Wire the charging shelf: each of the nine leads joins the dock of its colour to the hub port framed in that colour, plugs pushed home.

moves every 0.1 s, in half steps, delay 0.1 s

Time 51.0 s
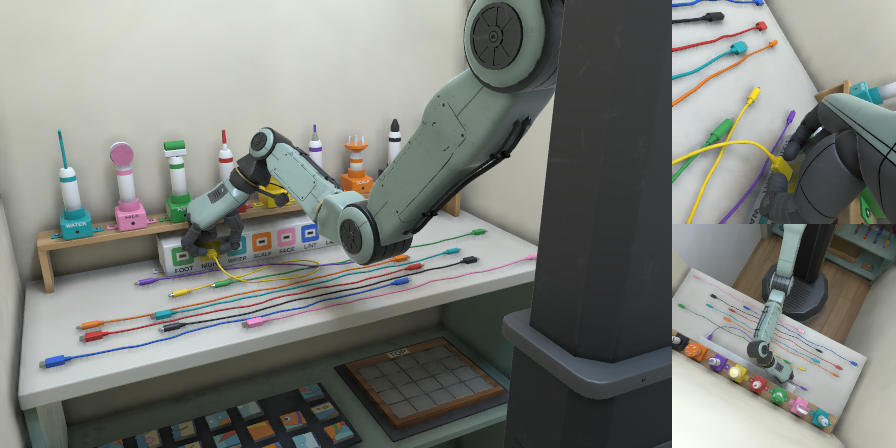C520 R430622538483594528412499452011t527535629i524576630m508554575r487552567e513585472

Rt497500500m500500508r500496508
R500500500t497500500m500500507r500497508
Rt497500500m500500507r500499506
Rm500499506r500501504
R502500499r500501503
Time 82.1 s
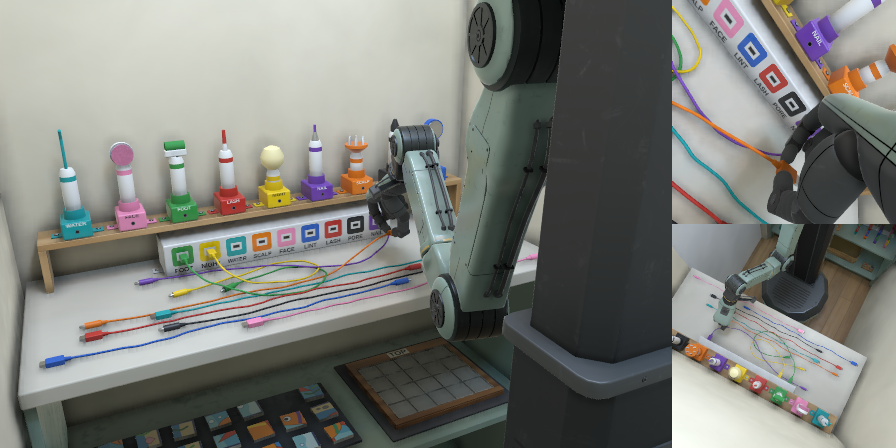C520 R527617550523596513449500586003t522540629i525571631m508554576r486551567e546606446

R441474489499460506500
R436474489501454504500t502515492i502485491r500501501
R433478486501452504500t503518491i503483490
R432480484501452504500t503520489i504481488
R431486482501452502500t504523487i505479486
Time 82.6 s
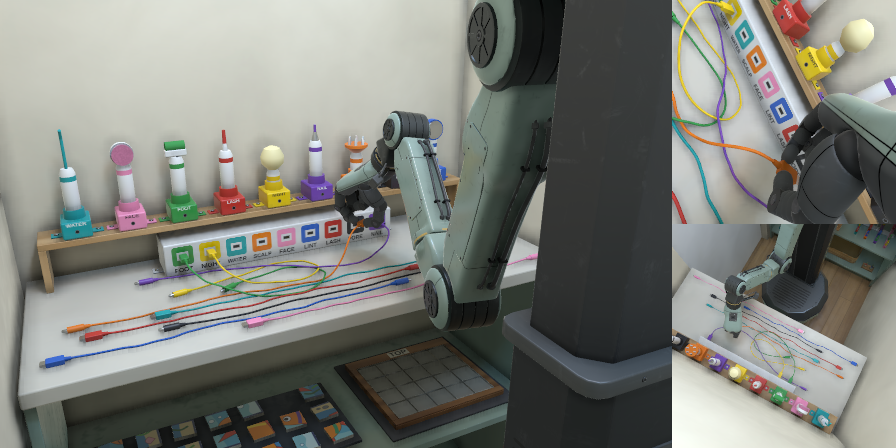C520 R509610547513597522419497558003t522540629i524571631m508554576r486552567e545604451

R431490485502452503500t504525485i505477484
R431496485501452504500t504526484i505476483
R429500484501452504500
R429502484501452504500t504526485
R428508485501452504500
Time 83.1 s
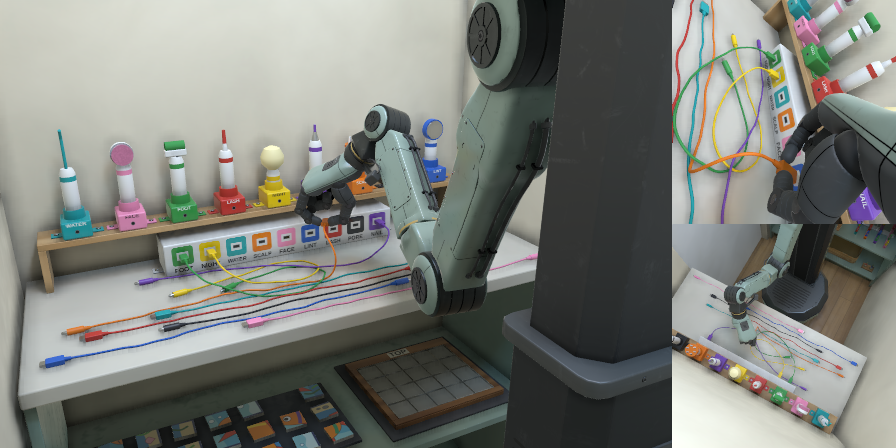C520 R489608542499596527401495516003t522541629i525571631m508554576r486552567e541601458

R425518487499452506500
R425528487496454505500
R429540489496460505500
R434548493498466504500
R446544506497476502500
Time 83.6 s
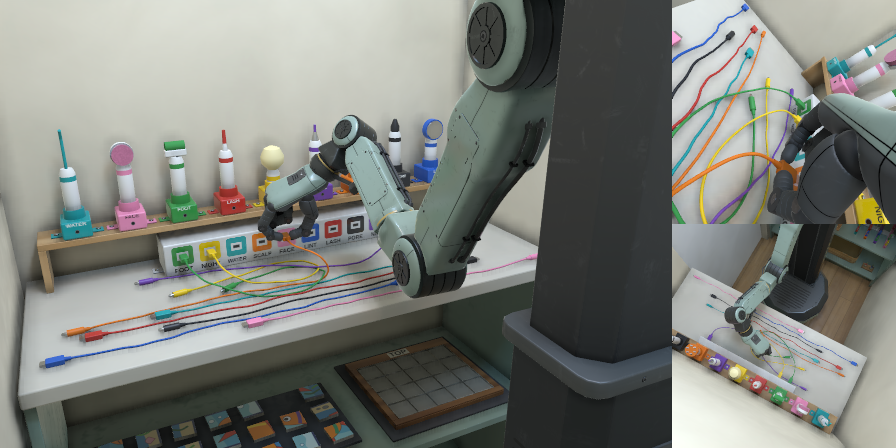C520 R468616539485596522404491473003t522541629i525571631m508554576r486552567e534597465

R459534519497486502500
R474518525
R485506524
R494500515
Rt503522487i504478486m500500499r500500499
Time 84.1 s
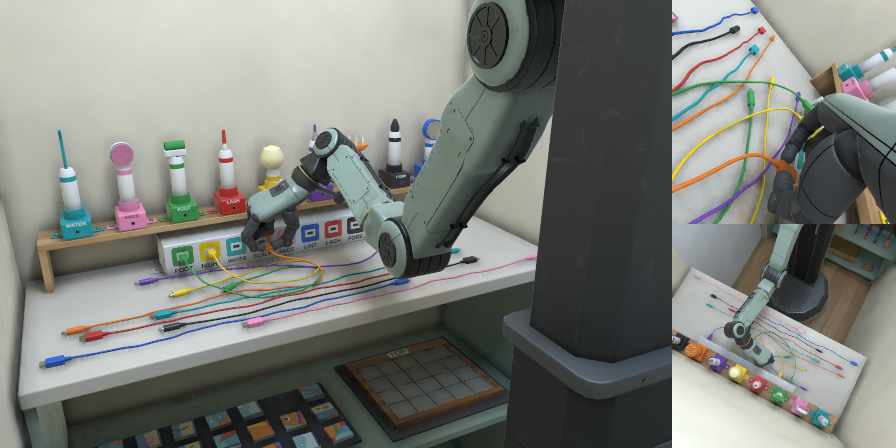C520 R459622544482597519407490465003t522541629i525571631m508554576r486552567e529591472

Rt503518490i503482489m500501498r500501498
Rt502514493i502486492
Rt502512494i502487493
R499500506m500500501r500499500
R496500511
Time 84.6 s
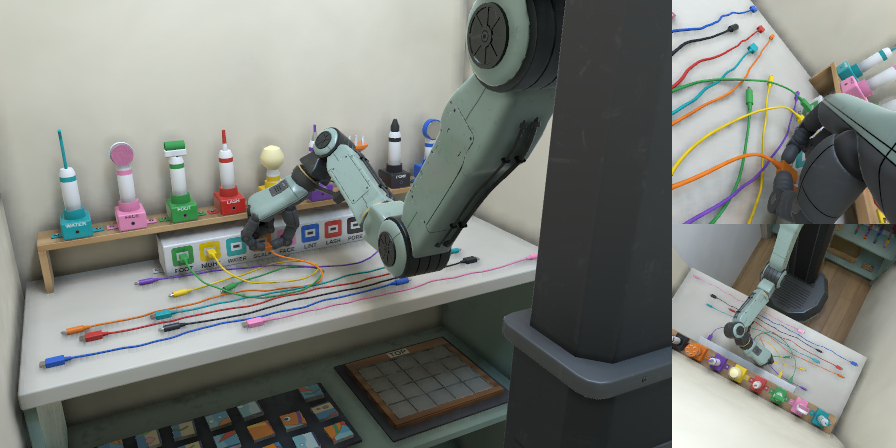C520 R459622544482596519407490465003t522540629i524571631m508555574r486553566e529591472

R495502514500498497500
R497502512
R497500510500500500500
R496500505
R497500502
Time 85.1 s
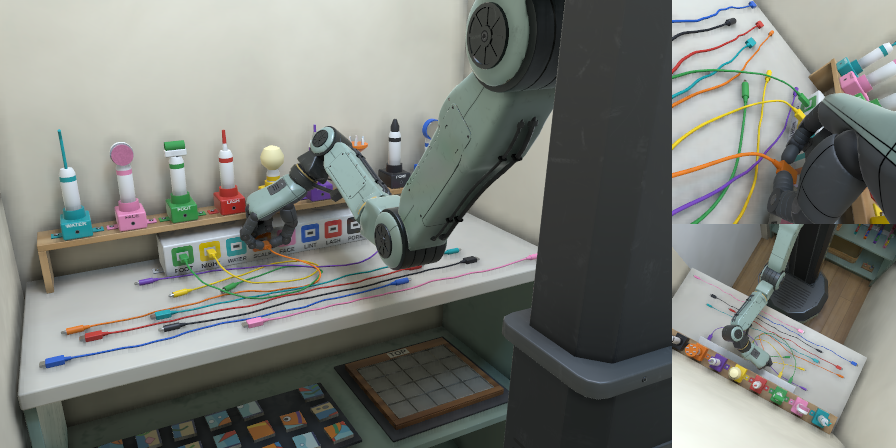C520 R458623547483597519407491464003t522540629i524571631m508555575r486552566e527589475

R497498502
R498500504
R502500506
R500500507t502514493i503486492m500499501r500500501
R496500505t502517492i503484491
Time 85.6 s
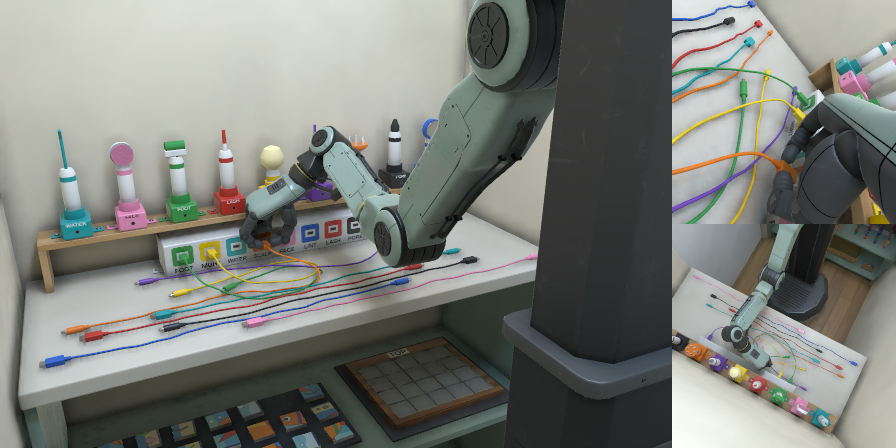C520 R458623548483597519407490464003t522540629i524571631m508555575r486552566e527588476

R496500505t502519490i504482489
R498500507t502521488i504480487
Rt503524486i505477485
Rt503526485i505476484
hold
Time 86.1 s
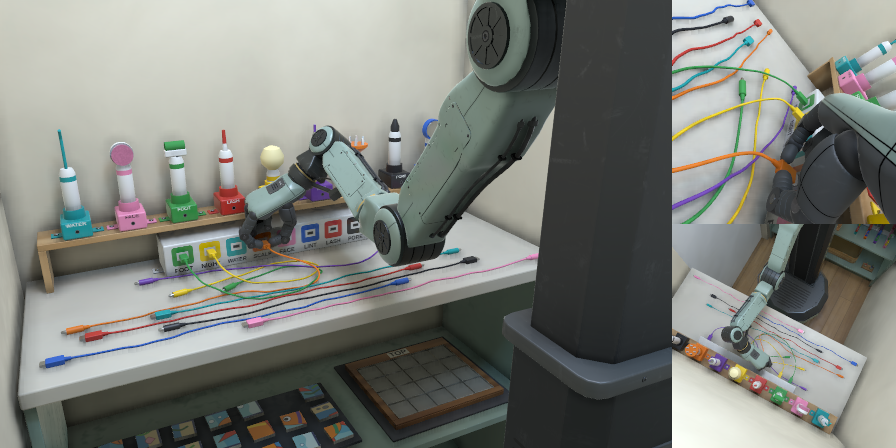C520 R457622548483597519407491464003t523541629i525571631m508554576r486552567e527588476

Ri505475483
hold
hold
R498502507
R496502508502500493500
R495502506506500488500
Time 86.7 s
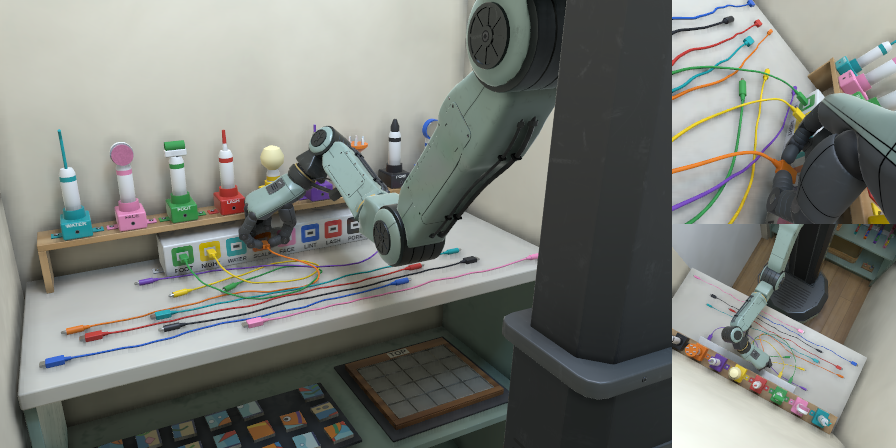C520 R457623548483597519407491464003t523541629i524571631m508554576r486552567e527588476

hold
R496500508500500500500
R500502510493500513500
R504502512490500523500
R504500512
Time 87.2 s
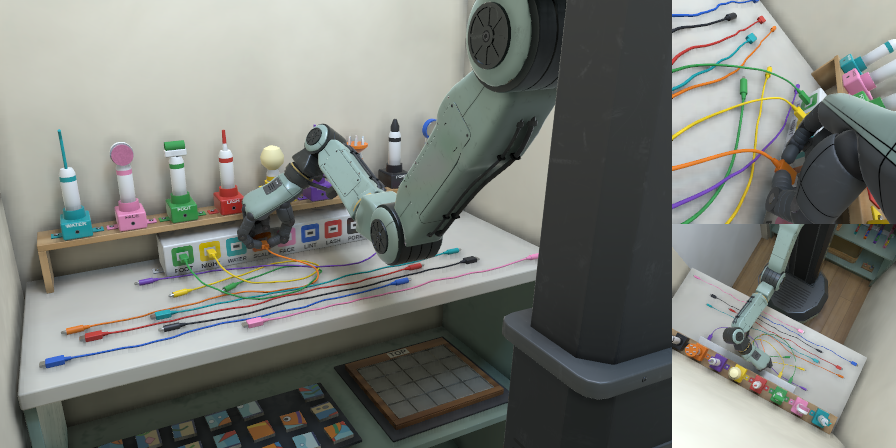C520 R457623548486597520407494464003t524540629i524571631m508554576r486552567e526587476

R501500512500502503500
R497500510504502495500
R497500510505502491500
R497500510502500493500
R497500510500500497500
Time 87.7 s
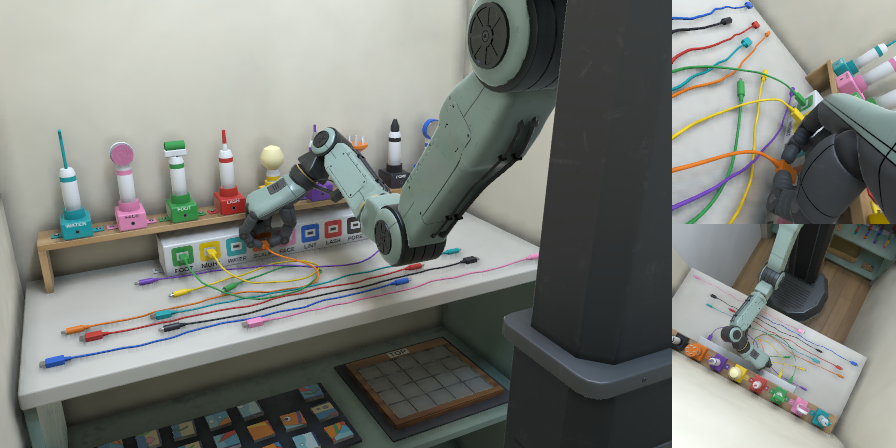C520 R457623548481596519407489464003t523541629i524571632m508554576r486552567e527588476

hold
hold
R497500512503492498500
R497500515505484494500
R496500518506486495500
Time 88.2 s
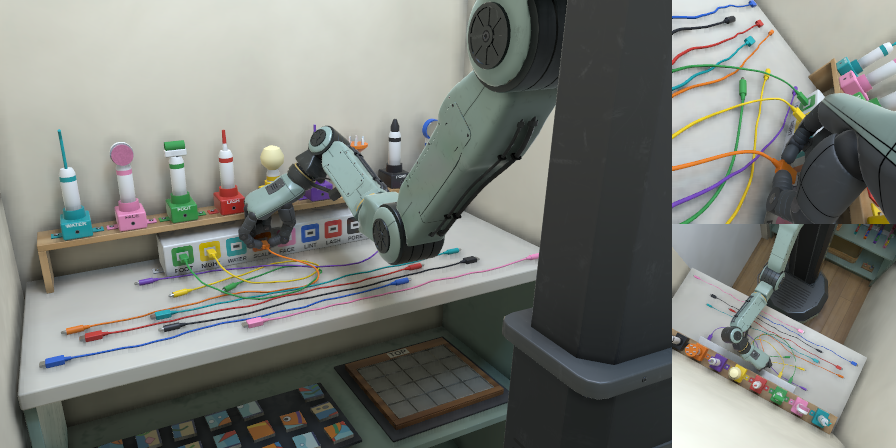C520 R457623548483597519408491461003t523541629i524571631m508554576r486552567e526587477

R497500520504490499500
R495500516
R494500515t500525485
hold
R495500516
